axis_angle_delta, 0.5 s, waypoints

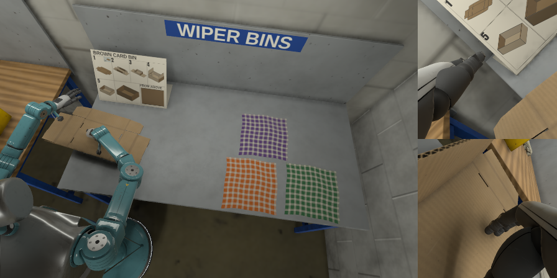R 571 118 837, 26 -1 -97, 16 99 3, 95, tips 17 -9 122, 21 96 126, 4 106 125. L 690 307 901, 20 -1 -98, -98 4 -20, 29, tips 55 -104 74, 27 -143 97, 4 -153 102. Base. Camera 140 -542 1978, 44 5 -90, 21 -98 5

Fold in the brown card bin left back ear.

right position: -0.2 -0.1 -0.7; rotation: -0.87 0.47 0.18 0.8; gripper: 9.2; thumb: 0.3 0.1 0.0; index: 0.2 -0.4 0.1; middle: 0.0 0.0 0.0
left position: 0.0 0.0 -0.1; gripper: 0.0; thumb: 0.7 0.6 0.3; index: -0.3 6.0 1.0; middle: 0.1 6.6 1.2
base: 0.0 0.0 0.0
